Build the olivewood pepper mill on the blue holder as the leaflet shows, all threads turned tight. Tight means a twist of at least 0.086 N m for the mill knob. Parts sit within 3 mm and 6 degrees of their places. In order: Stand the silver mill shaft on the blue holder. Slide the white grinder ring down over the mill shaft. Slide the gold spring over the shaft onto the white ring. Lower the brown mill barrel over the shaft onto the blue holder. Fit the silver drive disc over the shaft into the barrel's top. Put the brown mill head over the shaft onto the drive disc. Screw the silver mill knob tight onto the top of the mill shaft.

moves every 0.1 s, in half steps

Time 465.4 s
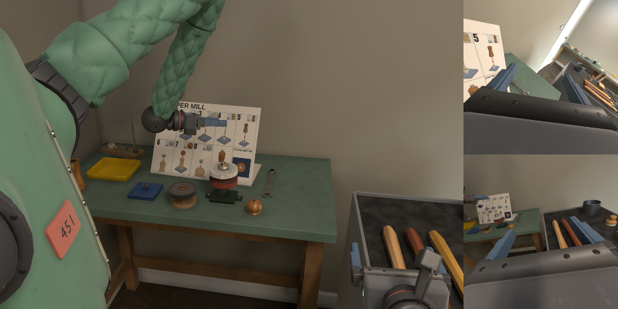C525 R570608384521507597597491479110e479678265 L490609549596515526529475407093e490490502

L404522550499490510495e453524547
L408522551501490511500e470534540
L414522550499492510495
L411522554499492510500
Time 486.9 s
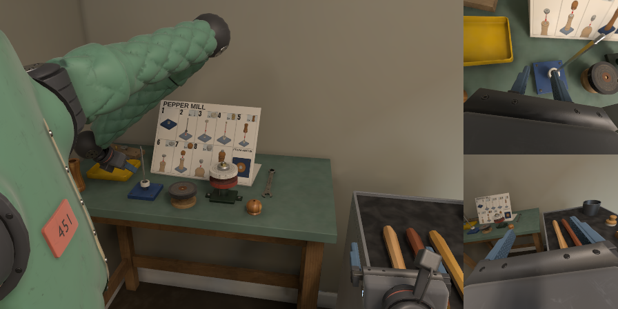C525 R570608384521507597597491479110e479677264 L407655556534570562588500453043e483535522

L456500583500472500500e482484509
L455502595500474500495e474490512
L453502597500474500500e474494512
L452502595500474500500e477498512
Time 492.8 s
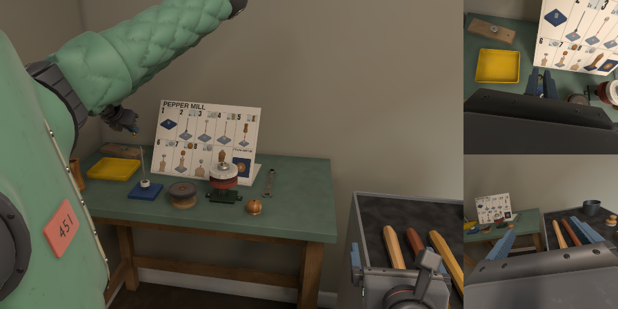C525 R570608383521507597597491479110e479677264 L414624567526571566593500464011e495509508

L544494422500514500500e537492465
L534502440498512499500e528498476
L520504460498508499500e518502484
L508502478500504500500e515502489
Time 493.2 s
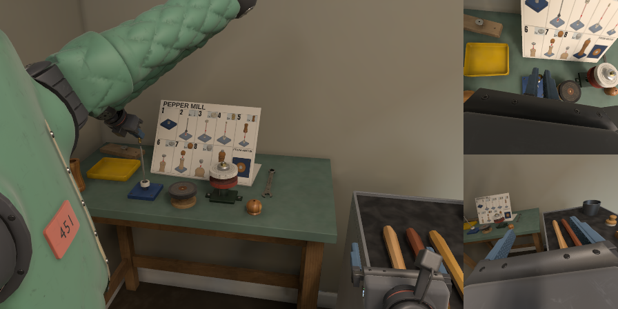C525 R570608384521507597597492479110e479678265 L421624555530571564591500458011e500508503

hold
hold
hold
L498506496
L500516497
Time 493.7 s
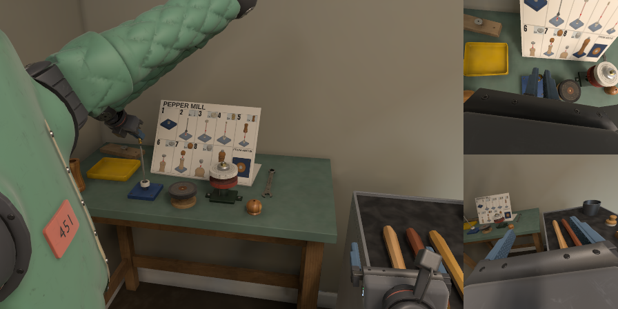C525 R570608384521507597597491479110e479678264 L421625555530571564590500457011e500508503

L500522497
L497522497
L497528497e497518510
L498538499e494522513
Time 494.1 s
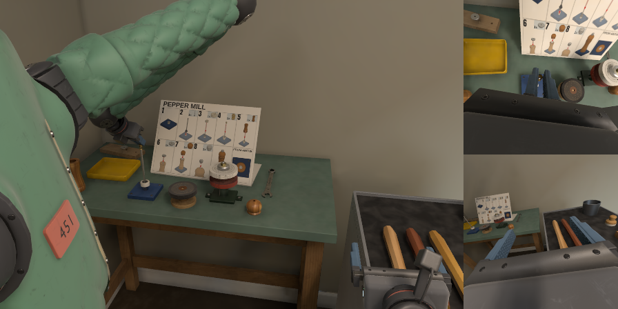C525 R570608384521507597597491479110e479677264 L421631555530571564590500457011e499512506

L500552497e490534518
L498564496e489544522
L498572496e487550525
L498574499e484552526
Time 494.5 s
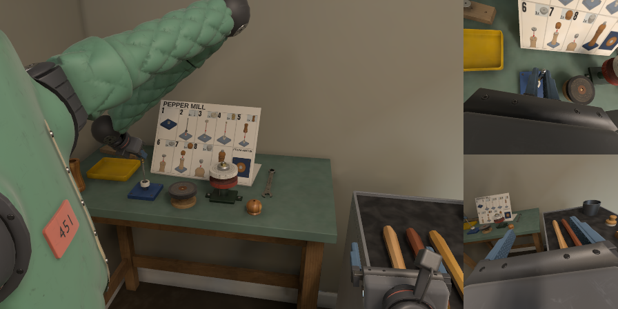C525 R570608384521507597597491479110e479677264 L422645555530571564590500457011e495521511

L498566499e485548521
L498560496e489546517
L498542496e494532510
L497530497e494524508
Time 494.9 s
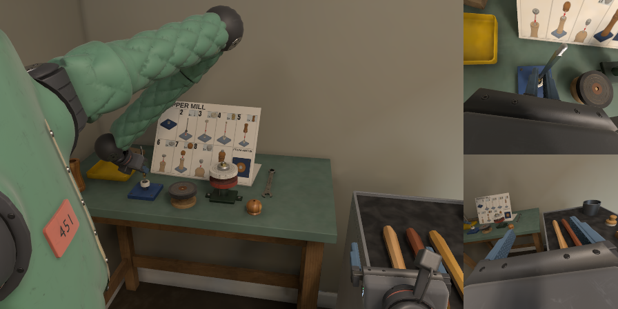C525 R570608384521507597597491479110e479677264 L422659555530571564590500457011e492530516

L498520496e496516505
L498514496
L498506499
hold
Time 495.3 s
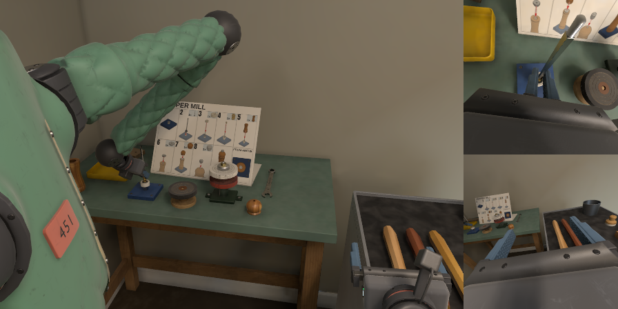C525 R570608383521507597597491479110e479678264 L422663555530571564590500457011e490533517

hold
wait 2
L498498499500500500515
hold
hold
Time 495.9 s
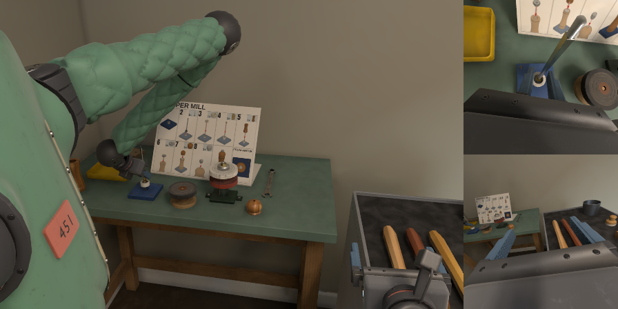C525 R570608384521507597597491479110e479678264 L422663555530571564590500457026e490533517

hold
L495490491
L491478480
L480462471
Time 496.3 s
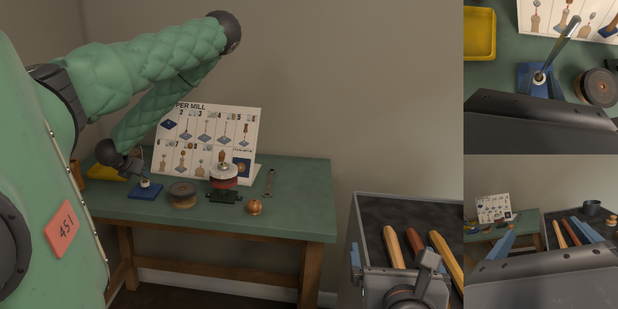C525 R570608384521507597597491479110e479678264 L421661554530571564590500457026e491532517

L465450463e503480497
L446448471497492500510e493474502
L428454489490478502500e489470501
L412460502486470504517e487470503
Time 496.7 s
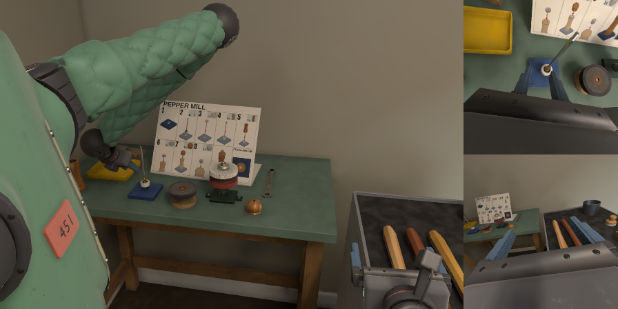C525 R570608383521507597597491479110e479677264 L410651548525573563593499464036e489527518

L403462510486466504500e482472506
L393464513486464504509e473476511
L393472513485466503500e466480516
L392480514485466503510e461488519
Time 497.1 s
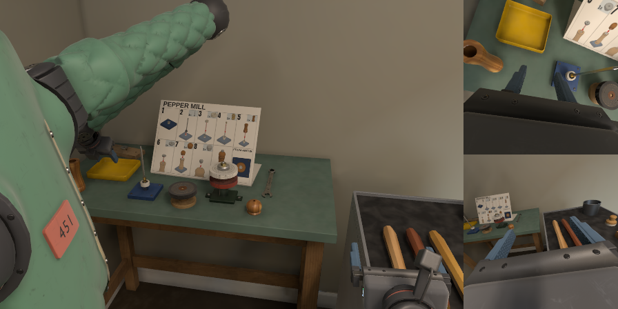C525 R570608384521507597597491479110e479678264 L388644551507581559599499489055e481522521

L389488514486464501500e454494524
L393494515486466501509e448500525
L399498515486468498500e448500525
L412502512488472498504e454504521
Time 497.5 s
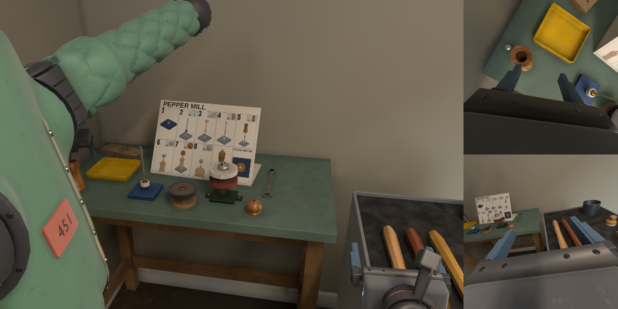C525 R570608384521507597597491479110e479677264 L365644555494587549599499515074e469522527

L437500507492480501500e467502514
L463496503494488501500
L486496498
hold
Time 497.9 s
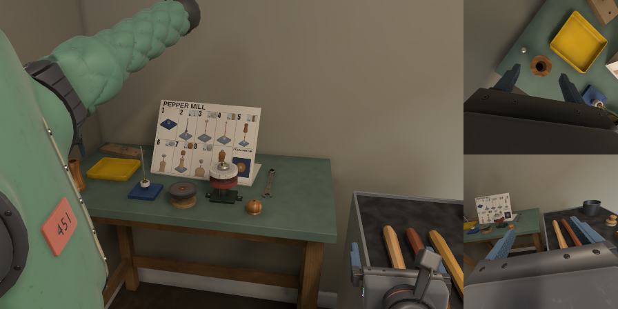C525 R570608384521507597597491479110e479677264 L356644557489589544597500525078e463522530

L500496497
hold
L496504502500500500494
L496516507
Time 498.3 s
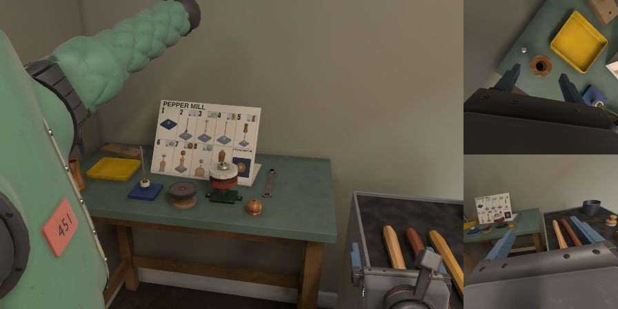C525 R570608384521507597597491479110e479677264 L356644557489589544597500525072e463522530

L496530515500500500494
L495544522
L495544522
L494534516
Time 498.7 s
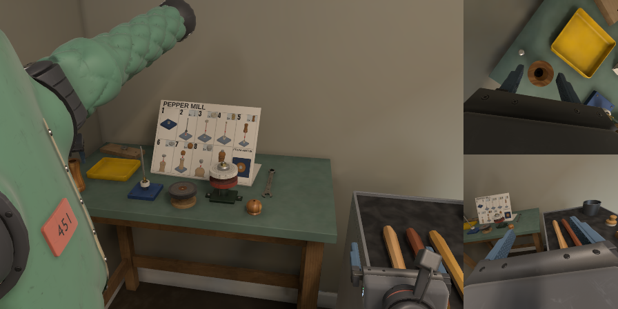C525 R570608384521507597597491479110e479677264 L355653561489589544597500525066e459527532

L495520509
hold
hold
L498496496500500500475
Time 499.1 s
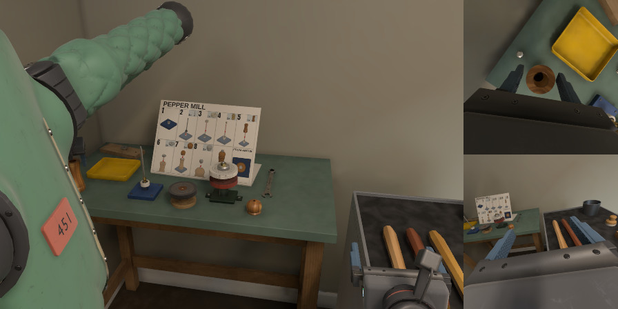C525 R570608383521507597597491479110e479677264 L355656563489589544597500525066e457528533

hold
hold
hold
hold
hold
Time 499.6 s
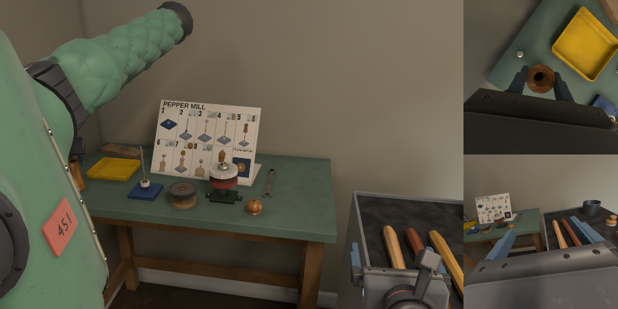C525 R570608384521507597597491479110e479677264 L355656563489589544597500525049e457528533

L500480497500500500490e507488495
L503460497e520478488
L517440496502502501500e538470480
L536430494
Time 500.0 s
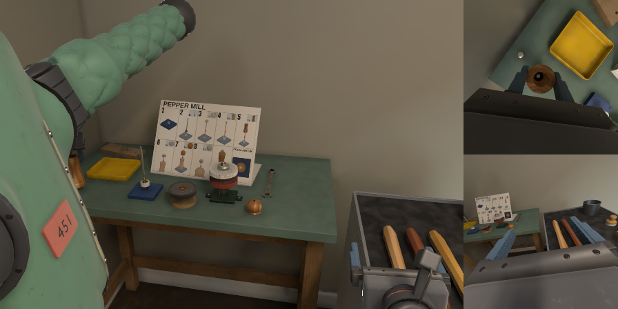C525 R570608384522507597597491479110e479678264 L356650563489589544597500524049e461524531

L563432490500504500500
L581444490500508500500
L589440491501510498500e582450446
L584430490501510498500e573442441
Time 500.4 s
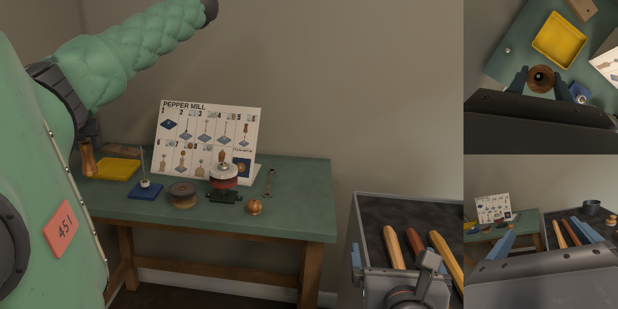C525 R570608383521507597597492479110e479678264 L373636561491589545598500519049e477514521

L579420490500512500500e574438434
L573418488500512500500
L571418489500510500500
L577418489498512499500e564440420
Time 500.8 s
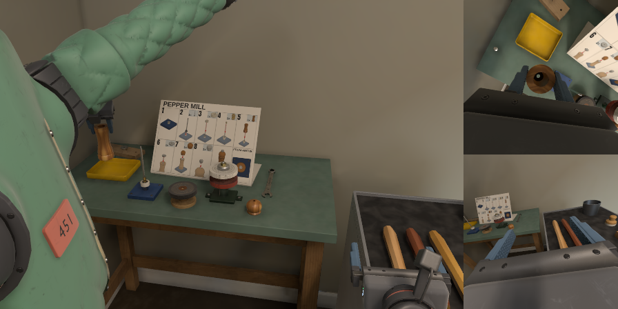C525 R570608384521507597597491479110e479677264 L390619559495589546599500511049e493501506

L580424488498514499500e558442418
L586434488501514498500e562452413
L591456487501512498500e563468415
L588476488500510500500e560480422
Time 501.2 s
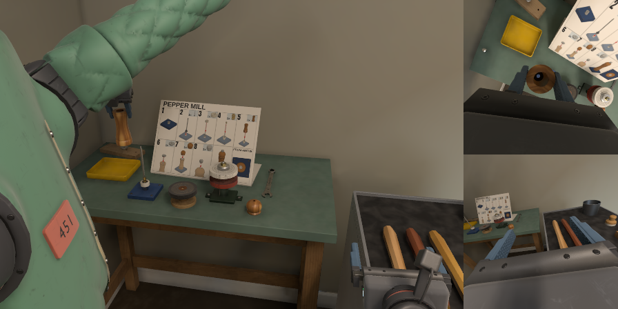C525 R570608383522507597597491479110e479678264 L409606557500589546600500501049e505490489

L570492491500506500500e544488441
L548498493500504500500
L522500495
hold
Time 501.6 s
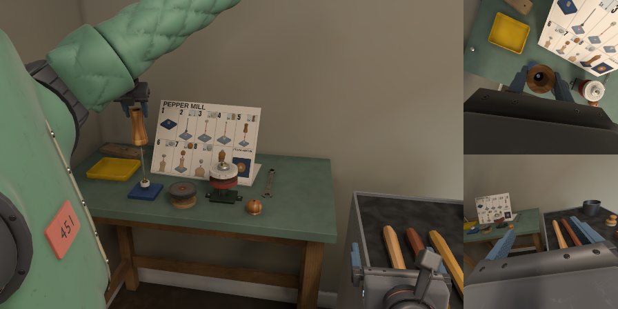C525 R570608384521507597597492479110e479678265 L421606556501589546600500498049e511489480

hold
hold
L498506496
L500516497
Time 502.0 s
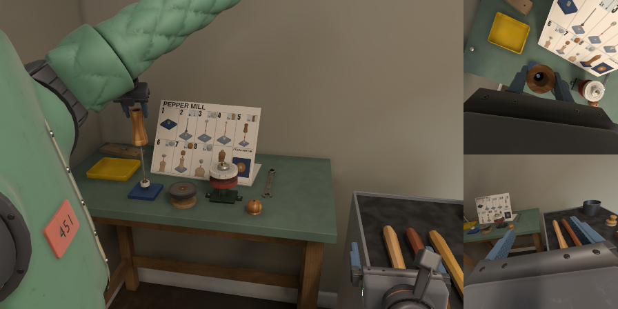C525 R570608383521507597597491479110e479677264 L421607556501589546600500498049e511489480

L498520499
L498524499
L498532499e505524512
L498540496e503530515
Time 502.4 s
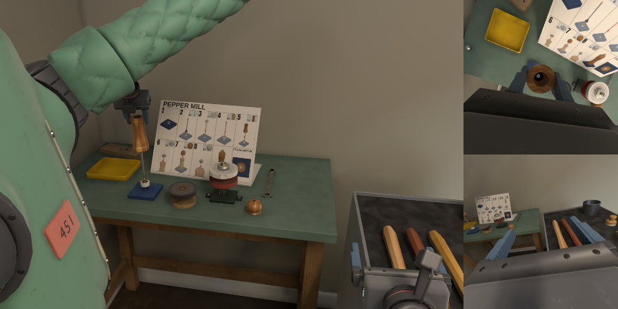C525 R570608384521507597597492479110e479677264 L421613556501589546600500498049e512494483

L498552496e505540519
L497562497e510554522
L500566497e505558525
L498566496e508556522
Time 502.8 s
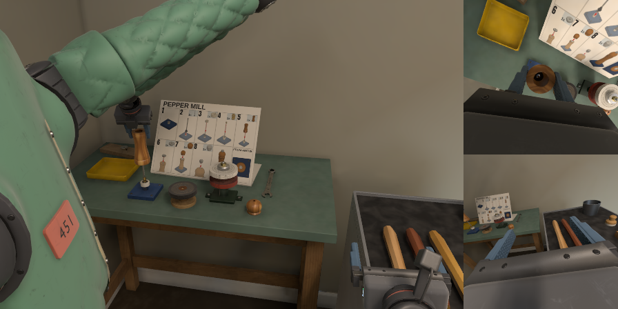C525 R570608384521507597597491479110e479677265 L421627556501589546600500498049e512504489

L498566496e505558522
L498564496e505558519
L498562496e503556518
L498556496e500552516
